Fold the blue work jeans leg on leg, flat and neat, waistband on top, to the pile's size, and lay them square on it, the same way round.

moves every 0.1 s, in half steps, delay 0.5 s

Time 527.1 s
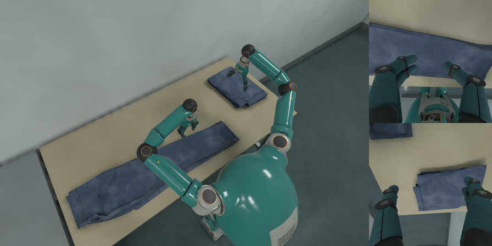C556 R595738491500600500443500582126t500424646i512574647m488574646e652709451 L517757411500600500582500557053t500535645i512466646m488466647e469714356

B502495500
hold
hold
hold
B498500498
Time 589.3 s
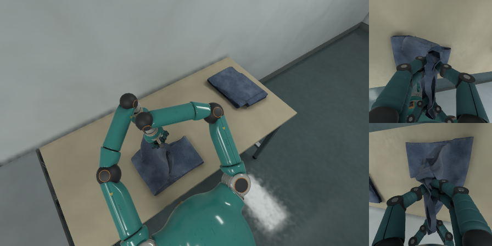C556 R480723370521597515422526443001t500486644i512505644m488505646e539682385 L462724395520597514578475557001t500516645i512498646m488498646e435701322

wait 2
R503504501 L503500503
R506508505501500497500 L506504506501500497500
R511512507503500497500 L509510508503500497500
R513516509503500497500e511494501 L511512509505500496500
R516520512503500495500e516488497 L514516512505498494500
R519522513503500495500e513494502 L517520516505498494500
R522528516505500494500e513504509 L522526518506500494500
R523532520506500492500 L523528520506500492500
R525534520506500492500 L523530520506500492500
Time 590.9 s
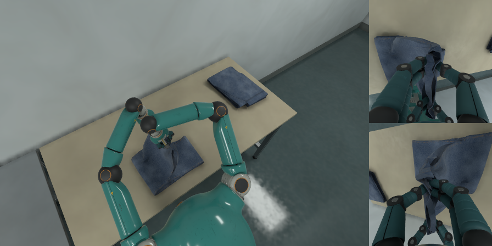C556 R488733376528594521425535444001t500486644i512505644m488505646e544683388 L470734401527594520576466555001t500516645i512498646m488498646e434708324

R524536518504500492500e514490498 L523532520506498492500
R526534517506500492500e511498503 L525532520506500492500
R527536519506500494500e509508508 L525534520506500492500
R525538520506500494500 L524536522506500492500
R525538520506500492500 L524536522506498492500
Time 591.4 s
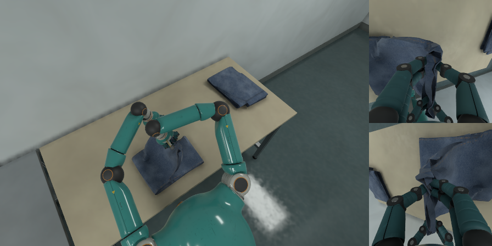C556 R496743382534590526428543446001t500486644i512505644m488505646e547686390 L477743407534590525573457554001t500516645i512498646m488498646e434715326

R527540519504500492500 L523536520508498493500
R527540519504500492500 L523536520508500493500
R527540519506500492500 L525536520506500492500
R524542518506500492500 L524538522506498492500
R524542518506502492500 L524538522506498492500
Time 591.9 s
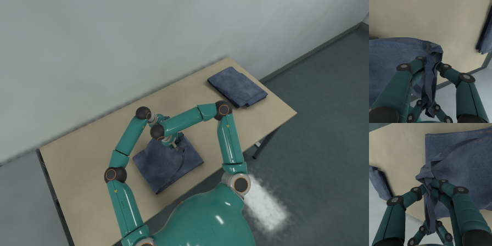C556 R503753388540586530431550448001t500486644i512505644m488504646e550688392 L485753413540587530569450552001t500516645i512498646m488498646e436722328

R527542519506502492500 L523540520506500492500
R527542519506500492500e502514508 L523538520506500492500
R524540518505500494500 L520536519506498494500
R521534514505500494500 L518530517506498494500
R518530511505500494500 L517526514505500494500
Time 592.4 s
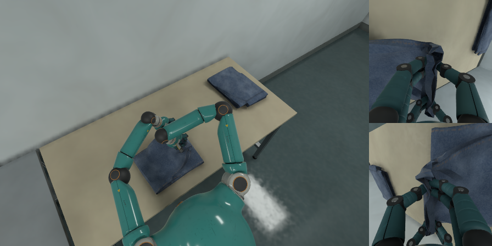C556 R510763393546582534434557451001t500486644i512505644m488504646e552693396 L492764418546582534566443549001t500516645i512498646m488498646e438730330

R516524510503500495500 L512522513505500494500
R513518509 L507516510
R510514505501500497500 L507510508
R505508503 L504504505
hold
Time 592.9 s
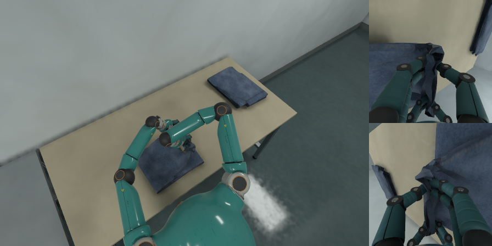C556 R515772397550578538438562453001t500486644i512505644m488504646e552697398 L497772422550578537563438547001t500516645i512498646m488498646e442737331

hold
hold
R502502499
R499502498 L496498501
hold
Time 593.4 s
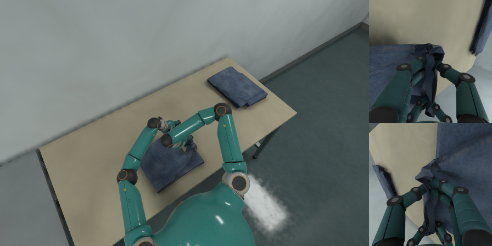C556 R517775398551577538438564454001t500486644i512505644m488504646e553699398 L499775423551577538562437546001t500516645i512499646m488498646e443739331

R497500497 L494498500 B500498500
R496500495 L493498498 B500497500
R496502495 L493498498 B500496500
R494502494 L491496497 B500496500
R491500492 L488496495 B500495500
R491500492 L487498493 B501494500
R491500490 L487498491 B501493500
R488502489 L485498492 B500492500
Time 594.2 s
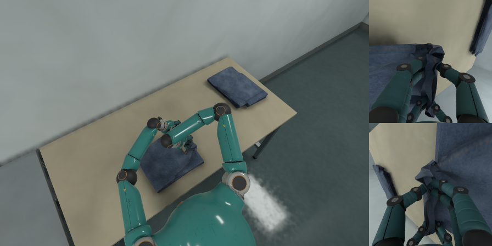C556 R517775398551577538439564453001t500486644i512505644m488504646e552699399 L499775423551577538562437546001t500516645i512499646m488498646e443739331

R488500487 L484498490501500497500 B500491500
R487500485 L484498488 B500490501
R485502486 L482498489 B501490501
R483502486 L479498488 B501489500
R481500485e474496489 L477498486 B501488500
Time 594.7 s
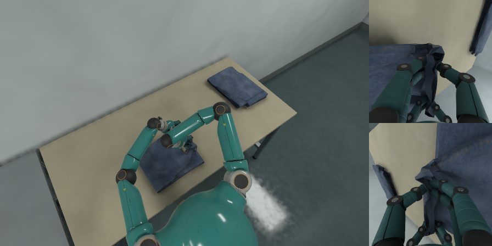C556 R517775398551577539439564454001t500486644i512505644m488504646e552699400 L499775423551577538562436546001t500516645i512499646m488498646e442740332

R482500483 L479498486 B500487500
R481500481500502500500 L478496484 B500487500
R480500481 L476496484 B501487500
R477502480 L474498483 B501486500
R477502480 L474500483 B501485500
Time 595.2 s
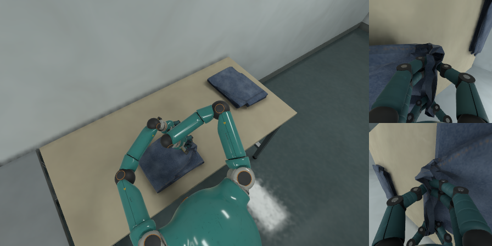C556 R517775398551577539439564453001t500486644i512505644m488504646e551699403 L498775423552577538561436546001t500516645i512499646m488498646e440741332

R479500479 L476498482 B501485501
R476500478 L473496481 B501485501
R474502477 L471498480 B500484500
R474502477 L471498480 B500483500
R476500478 L473496481 B501483500
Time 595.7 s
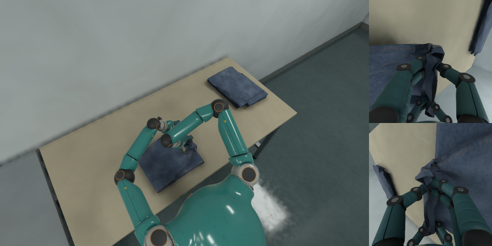C556 R517775398551577539438564454001t500486644i512505644m488504646e550700405 L498775423552577538561436546001t500516645i512499646m488498645e439742333

R474500477 L473496481 B501483500
R472502477499500498500e469500480 L471498480 B501483501
R473502475 L470498478500500500500 B501483501
R473500475 L472496477 B501483500
R474500477 L471498480 B501483500
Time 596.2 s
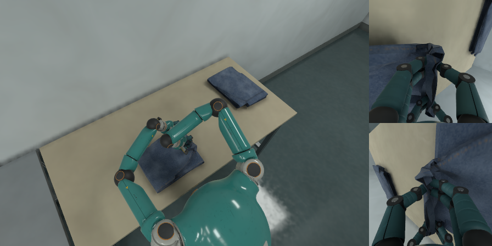C556 R517775398551577539438564454001t500486644i512505644m488504646e549701407 L499775423551577538561436546001t500516645i512499646m488498645e439743333

R474500477500502500500 L471498480 B501483500
R474502477 L471498480 B501483500
R473502475 L471498480 B500483500
R473500475 L473498479 B500483501
R474500477 L473496479 B501483501
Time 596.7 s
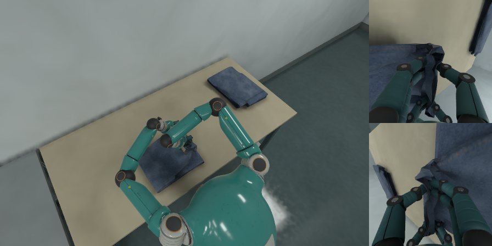C556 R517775398551577539439564454001t500486644i512505644m488504646e548701409 L498775423551577538562436546001t500516645i512499646m488498645e440744332

R474502477 L471496480 B501483500
R475502479 L471498482 B501484500
R476500476e478502477 L473498481 B501484500
R476500476e477498474 L475496480 B501485501
R476500478 L473498481 B501485501
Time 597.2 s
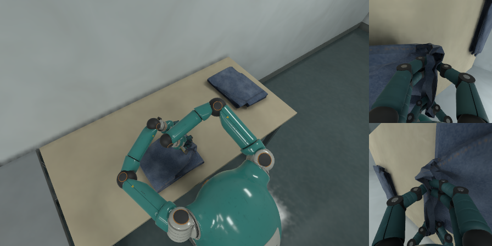C556 R517775398551577539438564454001t500486644i512505644m488504646e549703409 L498775423551577538562436546001t500516645i512499646m488498645e443744331

R477502480 L474498483 B500486500
R479502479 L476498482 B500486500
R479502479 L478496484 B501486500
R480500481 L478498484 B501487500
R482502483 L479498486 B501488500
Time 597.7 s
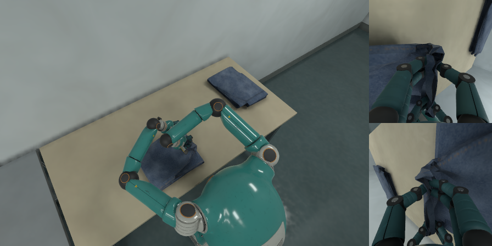C556 R516775398551577539438564454001t500486644i512505644m488504646e549704409 L498775423551577539561436546001t500516645i512499646m488498645e445744330

R482502483 L479498486 B500489500
R482500483 L481498487 B500489500
R485500484 L484498488 B500490500
R485502486 L484496490 B501490501
R488502487 L484496490 B501491501
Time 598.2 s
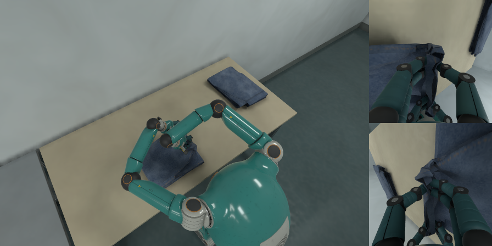C556 R517775398551577539438564454001t500486644i512505644m488504646e550706409 L498775423551577538561436546001t500516645i512499646m488498645e448745330

R488502489 L485498492 B500492500
R490500488 L487498491 B500493500
R490500488 L489496491 B500494500
R491500490 L490498495 B500495500
R493502492 L492498496 B500496500
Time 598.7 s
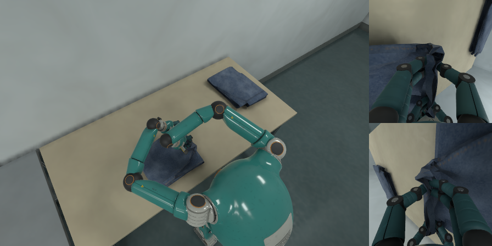C556 R516775398551577539438564454001t500486644i512505644m488504646e551708408 L498775423551577538561436546001t500516645i512499646m488498645e450745329

R496502493 L492498496 B501497500
B501498500
R497502497 L496498499 B500498500
hold
hold
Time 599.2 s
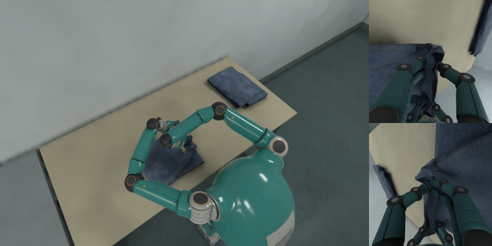C556 R516775398551577539438564454001t500486644i512505644m488504646e552709407 L498775423551577538561436546001t500516645i512499646m488498645e452745328

hold
hold
R500498500497500503500 L501500502497500503500
R503498501494500508500e509480508 L503498501494500508500
R503496501493500511500e518468511 L503494503493500511500
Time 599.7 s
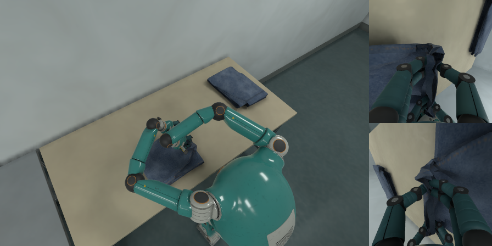C556 R517775398551577539438564454001t500486644i512505644m488504646e552709407 L498775423551577538561436546001t500516645i512499646m488498645e452745328

R503496501490500514500 L503494503490500514500
R505494503484500517500 L503494503486500517500
R506494505484500522500 L504494505484500522500
R505494503482502522500e543480545 L506494505482500522500
R507494502482502522500 L506494505482500522500
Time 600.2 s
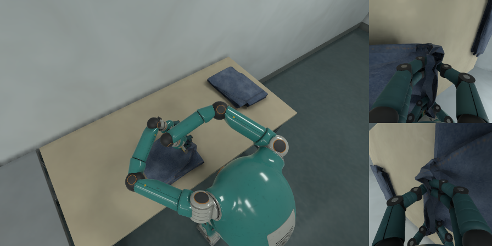C556 R517775398548580537436560452001t500486644i512505644m488504646e554705409 L498775423548580536564440548001t500516645i512499646m488498645e453742331

R505494503482500522500 L506494505482498524500
R506496505482500522500e548508552 L506494506482500524500
R506496505484500522500 L506496506482500522500
R506498505484500522500 L504498505482500522500
R505498503482500522500 L504498505482500524500
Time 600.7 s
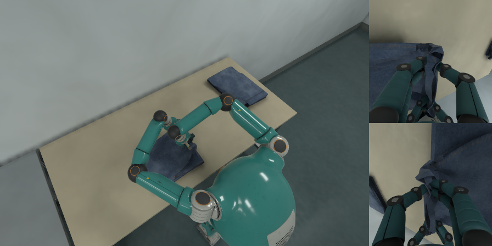C556 R517774399532592524427540445001t500487643i512505645m488505646e564701420 L499774423533591524573459555001t500516644i512498646m488498646e457735341

R508498504482500522500 L506498505482500524500
R508500504482500522500 L506500505482498524500
R506500505482500522500i500482490 L506500505482498524500
R506500505482500522500 L504500505482500524500
R506502505484500522500 L504502505482500522500
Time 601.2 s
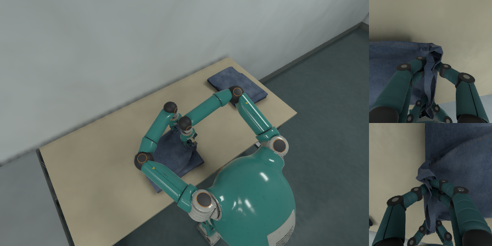C556 R518773399511599509421514440001t500488643i512506645m488505647e577702433 L500774424512599508579485559000t500515644i512498647m488498646e465727352

R506504505482500522500e556516526 L506504505482500522500i500525485e549478535
R506504505482500522500 L506504505482500524500e552470534
R508504504484500522500 L506504505482500524500e556472533
R508504504482500524500 L506506505482500522500e558480530
R506504505482500524500 L506506505484500522500e560484532
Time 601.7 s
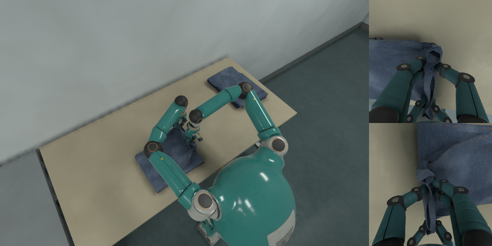C556 R519774400488599491421485440000t500488643i512506645m488505647e592707442 L501774425488599490579515560000t500515644i512498647m488497646e476723363

R506506505484500522500 L504506505484500522500e564488530
R505504503485500519500 L503504503485500519500
R505504503486500517500 L503506503488500516500e553496521
R503506503489500512500t500524487 L503506501491500513500
R503502501494500508500 L503500501495500510500
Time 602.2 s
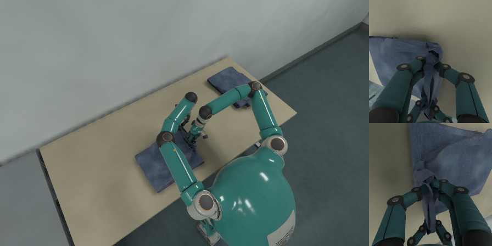C556 R520775401469592476427461444000t500488643i512506645m488505647e608714448 L501775425469592476573539556000t500514644i512497647m488497646e492717372

R500500500497500505500 L501500502495500506500
R500500500
hold
hold
hold
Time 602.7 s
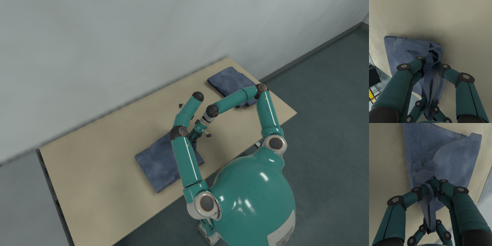C556 R521776401455582466435443450000t500489642i512506645m488506647e617719450 L502776426455583466566556550000t500514643i512497647m488497646e504716376

R503506501 L503506501e506494498
R505510503 L503510503e511496503
R508512504 L506510505e514500504
R508512504 L506512506e516502503
R506510505 L506510506
R505510503 L506510505
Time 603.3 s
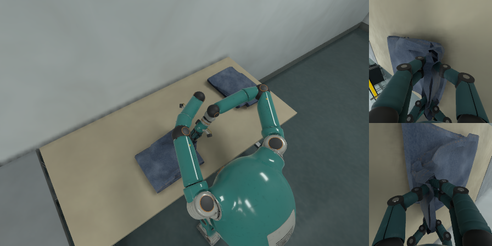C556 R521776401454582465435443450000t500489642i512506645m488506647e618719450 L502776426454582465565557549000t500514643i512497647m488497646e506716377

hold
hold
hold
hold
hold
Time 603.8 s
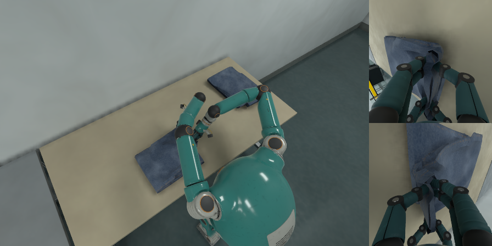C556 R523779403454582465435443450000t500489642i512506645m488506647e619721451 L504779427454582465565558549000t500514643i512497647m488497646e509717378

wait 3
Lt500475486i500525485
R499500498t500516492i500490494m500485491 L497498499t500482491i500515490m500513491
R497498499t500499500i500506500m500504498 Lt500498499i500495497m500494498
R497498497t500488503i500517502m500517500 L497498499t500510502i500481499m500481500
R497498497t500485503i500518501m500518499 L497498499t500513502i500479499m500480500
R497498499t500485503i500516501m500518500 L497498499t500514502i500480500m500481500
R497496499t500493501i500507500m500508500 L499498498t500506501i500491500m500492500
Rt500499500i500501500m500502500 L499498496t500501501i500498501m500498501
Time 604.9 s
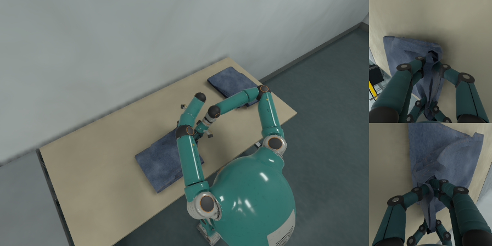C556 R523779403454582465435443450000t500489642i512507645m488506647e619721451 L504779427454582465565558549000t500514643i512496647m488496646e509717378

R497498499 L497498497
R497498499 L497498499m500502500
Lt500499500i500501500
hold
R503500503501500497500 L503500503501500497500
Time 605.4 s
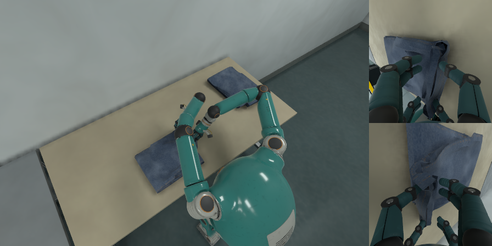C556 R522778402454582465435443450035t500473646i512526646m488526646e618721451 L503779427454582465565558549035t500527646i512474646m488474646e508716378

R506502506503500495500 L508502506503500497500
R511504509505500494500 L511504509505500494500
R516504512506500492500 L516504512506500492500
R519504513507500489500 L519504513507500489500
R522506516509500489500 L522504516509500489500
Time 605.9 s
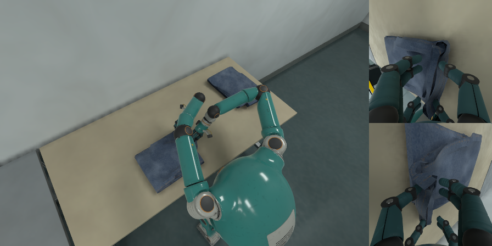C556 R522778402455582466435443450033t500475645i512524646m488525646e618721450 L503778427455582465566557550032t500525646i512475647m488476646e507716377

R522506518510500486500 L523504520510500486500
R525504520510500486500 L525504520512500486500
R525502520510500486500 L525502520512500486500
R524500518512500484500 L524500518512500484500
R520500517512500484500e490474495 L522500516512500484500
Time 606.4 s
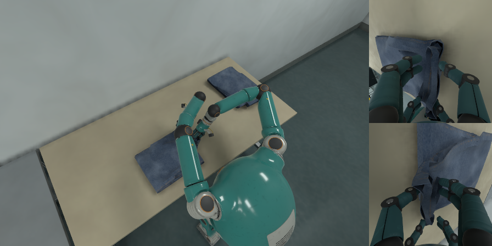C556 R527779405462588471430452447033t500475645i512524646m488525646e619719450 L508779430462588471570548553032t500525646i512476647m488476646e508716378

R517500516512500484500e488478495 L519500515512500486500
R517498514510500486500 L517498514510500486500
R518498511509500489500 L517496514509500487500
R516490512509500489500 L517488514509500489500
R516484512509500489500 L516484512507500489500
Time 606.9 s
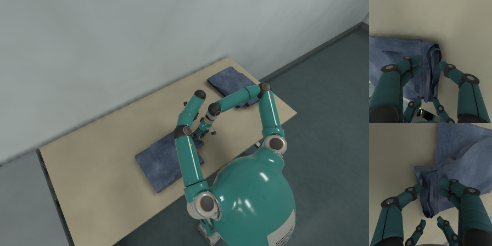C556 R534780411476595481424469442033t500475645i512524646m488525646e619714449 L515780436476595482576530558032t500525646i512476647m488476646e506715377

R514478510507500489500 L514478510507500489500
R514474510507500489500 L514472510509500489500
R511470509507500489500 L512468511510500491500
R511466507509500489500 L511466509508500491500
R511466507508500491500 L511466507505500490500
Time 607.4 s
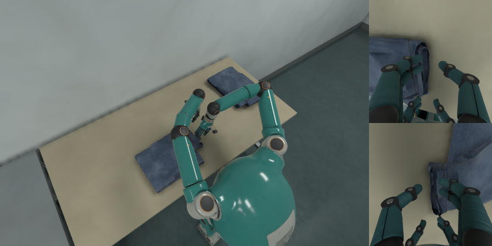C556 R539778415485598489422482440033t500475645i512524646m488525646e617710448 L520778439485598489578518559032t500525646i512476647m488476646e503714376

R508468506506500492500 L508466506506500492500
R506472505506500492500 L506470505506500494500
R503476503505500494500e493478492 L503476503505500494500
R503480503503500497500 L501482502503500495500
R503486503503500497500 L501486502
